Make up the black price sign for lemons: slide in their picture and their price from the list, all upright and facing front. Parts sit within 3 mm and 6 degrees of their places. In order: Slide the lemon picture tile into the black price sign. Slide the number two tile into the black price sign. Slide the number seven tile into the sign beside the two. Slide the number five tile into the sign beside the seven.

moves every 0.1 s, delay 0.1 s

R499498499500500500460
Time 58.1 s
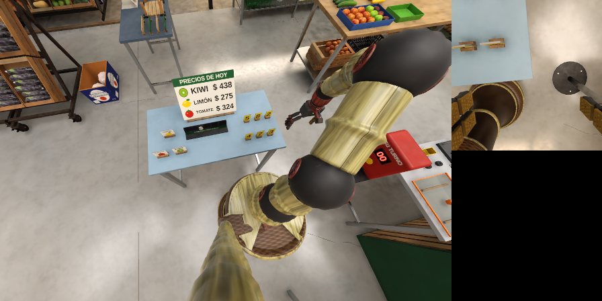C567 R608691370500600499599501515132e572545308

R494498499500500500460
R487499500500500500460
R475500500500497500500
R463501501500494500460
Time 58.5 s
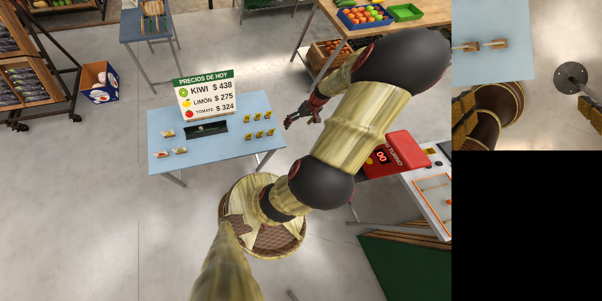C567 R603691370500600499599501516121e570545308

R453501502500491500460
R447501503501488500460
R444502503501485501460
R443502502500484501460
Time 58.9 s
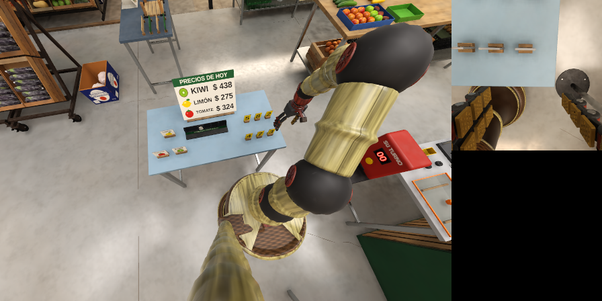C567 R583692372500600499595500532085e561543307

R443502503500485501460
R443502503500485501460
R443502503500485501465
R443502503500484501500
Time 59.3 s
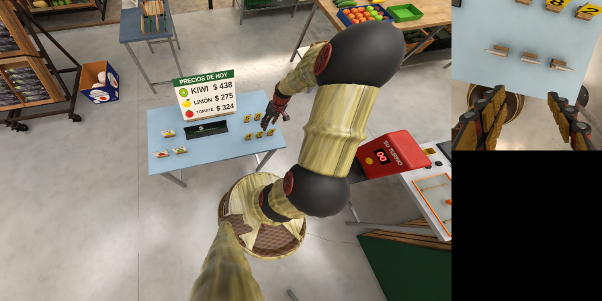C567 R557694374501600499584500554044e552543308

R443502503500484501500
R443502503501485502500
R443502504501485502500
R444503503500484501500
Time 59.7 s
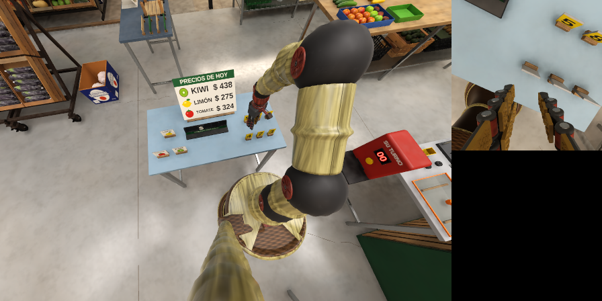C567 R537695376501600500573500569032e542544310

R444503504500484501500
R444502504500485502500
R444502503500485502500
R445502503500484501500
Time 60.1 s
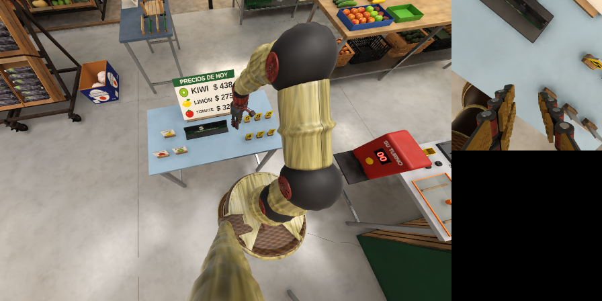C567 R514696377501600499556500583032e532546313

R445502503500484501500
R445501504500485502500
R444502504500485502500
R445502504500485501500
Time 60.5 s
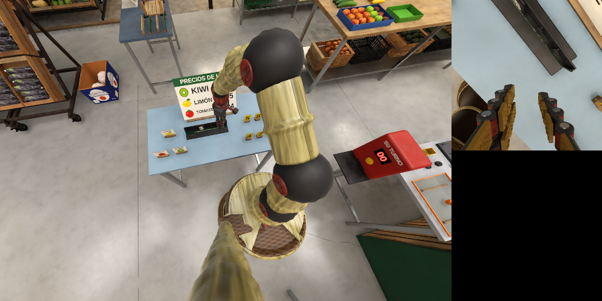C567 R489698379501600499534500594032e521550316

R445502503500484501500
R444501504501484501500
R445502504501485502500
R445502504500485502500
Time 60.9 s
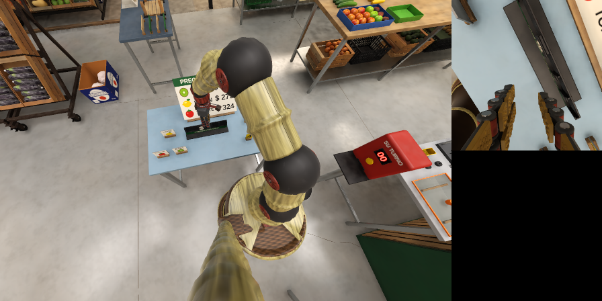C567 R466700381501600500513500599032e509556318

R446502503500485501500
R445501504500485501500
R445502503500485501500
R445501503501485501500
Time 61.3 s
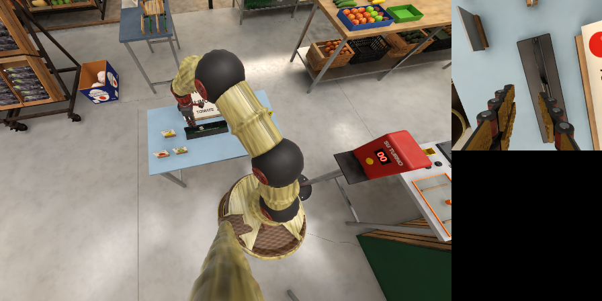C567 R446701383501600499494501600032e497563321

R445502503501486501500
R445502503500489501500
R446503503500494501500
R447504503
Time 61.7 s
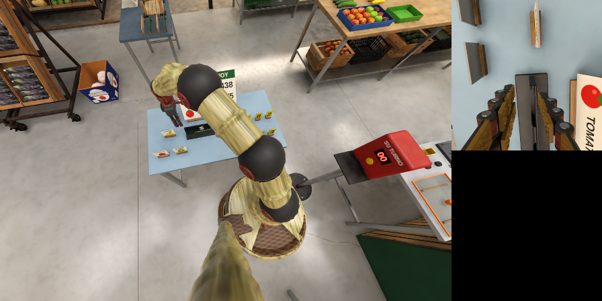C567 R424702385501600499479501598032e485574323

R449507503
R452511503
R461515502
R472518501
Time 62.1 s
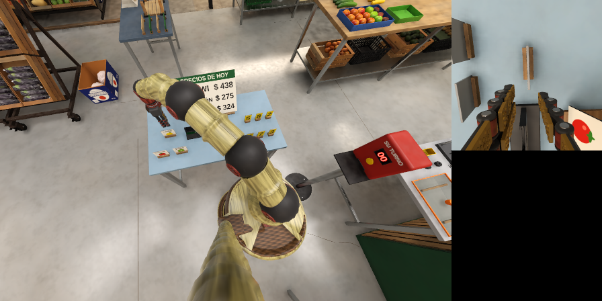C567 R404707386501600500479501598032e474588324

R485517500
R494513500
R500506500
R502501499
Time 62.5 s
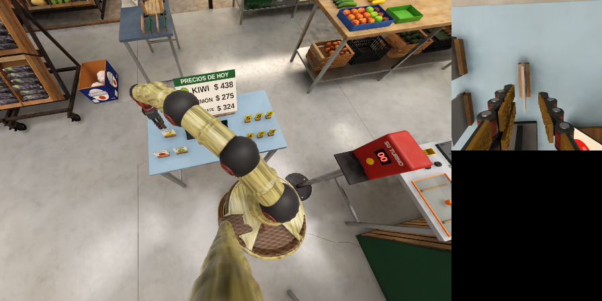C567 R399713387501600500479500598032e470595325

hold
hold
R501499499
hold
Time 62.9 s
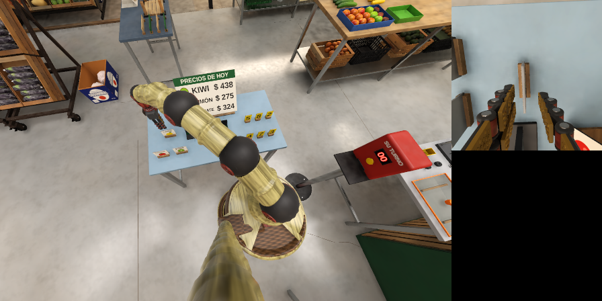C567 R399714387500600500479500598032e470595325

hold
R503496498
hold
hold
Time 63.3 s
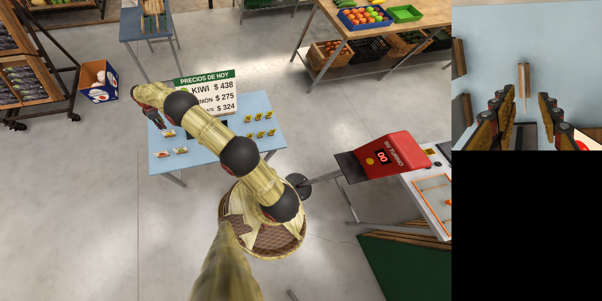C567 R399714386500600500479500598032e471594325

hold
R501499499
R503504498
R506511496
R506519495
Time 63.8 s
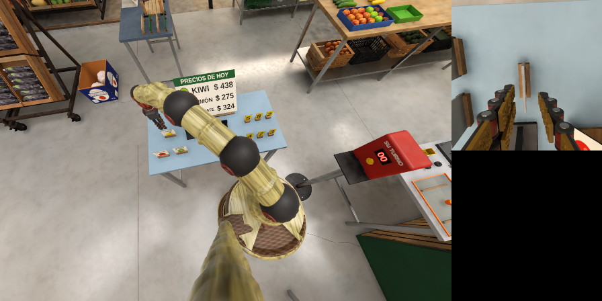C567 R400715386500600500479500598032e470595325

R504523496500500501500
R503525498
R503523499
R502517499
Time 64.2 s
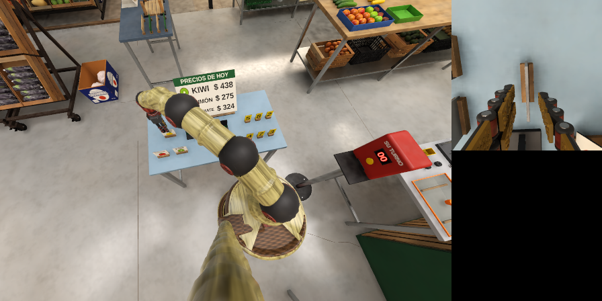C567 R401725385500600500479500598032e469601327

R502511498
R501504499
hold
hold
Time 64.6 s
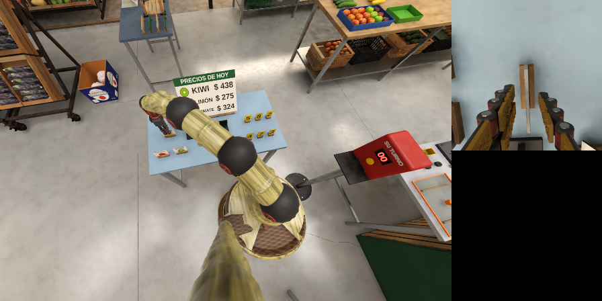C567 R401730385500600500479500598032e469603327

hold
hold
R502498498500500500468
hold
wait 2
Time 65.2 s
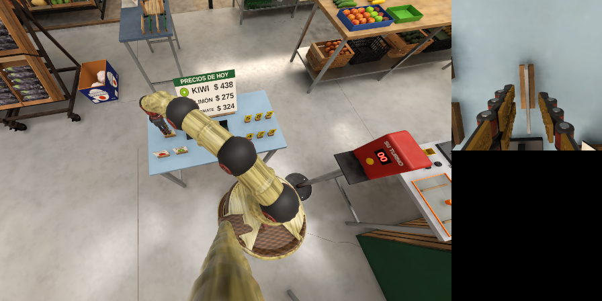C567 R401730385500600500479500598029e469603327

hold
hold
R501498499
hold
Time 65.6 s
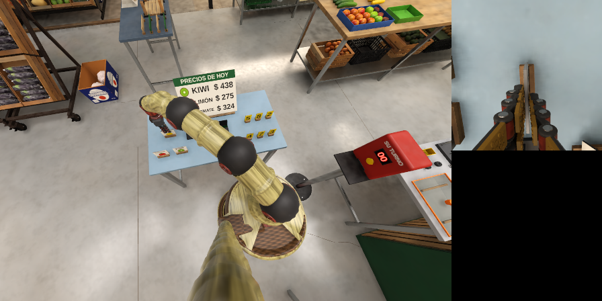C567 R401730385500600500479500598004e469603327

R501496499
R501490499
R502481499
R503468499
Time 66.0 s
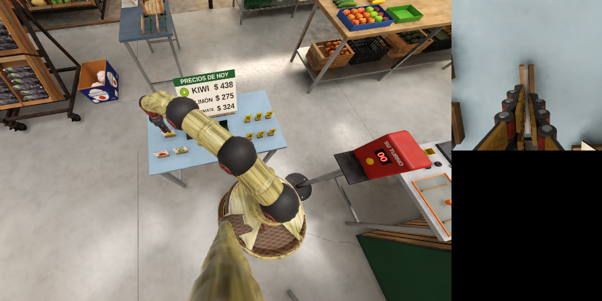C567 R401728385500600500479500598004e469601326

R505457499
R511450500
R519450502
R531457504
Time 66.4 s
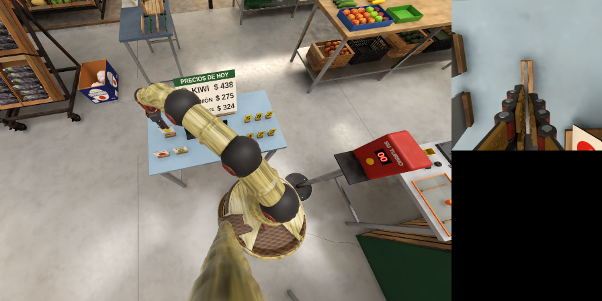C567 R404712385499600500479500598004e475587324

R542468505
R551481505500499499500
R555489506
R554495505
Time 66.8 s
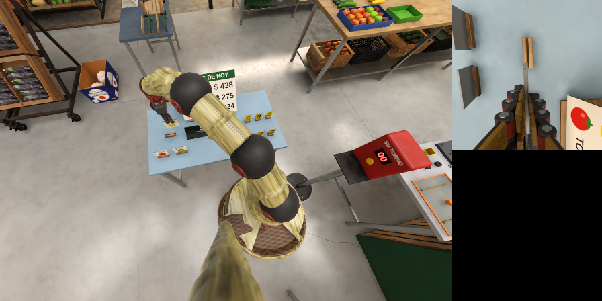C567 R420701388499600501478499598004e486574323

R551499505499499500500
R543502504
R534504504
R522506502
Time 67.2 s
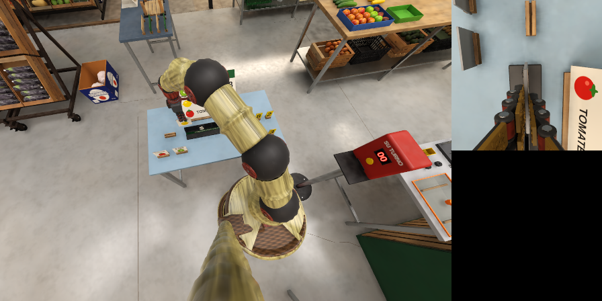C567 R440702390499600500477500597004e494568325

R512508500
hold
R502500499
hold
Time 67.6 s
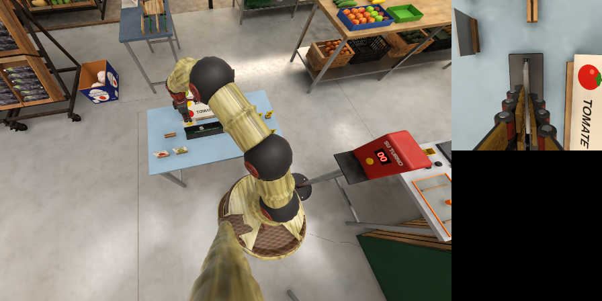C567 R443704390499600500477500597004e495569325

hold
R502498499
hold
R502499499500501500500
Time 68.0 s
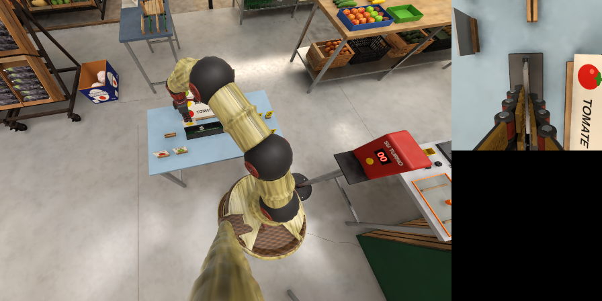C567 R443704390499600500477500597004e495569325

R502499499500502499500
R502500498
R502502498
R502504499
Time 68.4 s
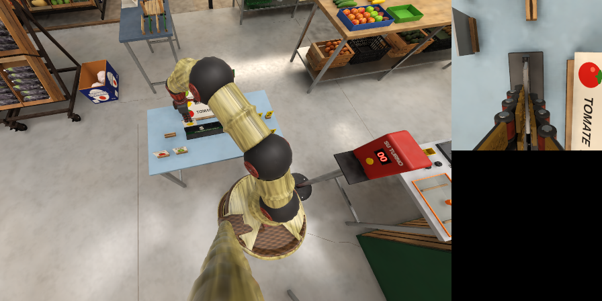C567 R443705390500600500479501598004e495569325

R502504499
R501504499
R501504499
R501504499
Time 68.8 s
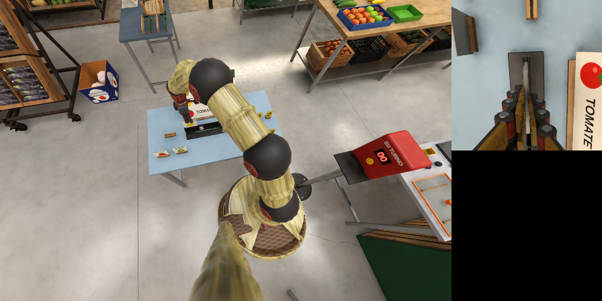C567 R443707390500600499479501598004e494571326

R501504499
R501504499
R502504499
R501503499
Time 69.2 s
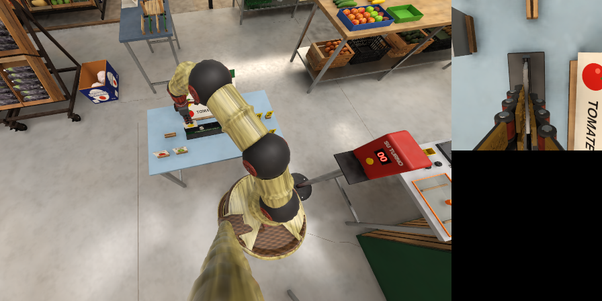C567 R443710390500600499479501598004e494572327

R501504499
R501504499
R502504499
R502504499
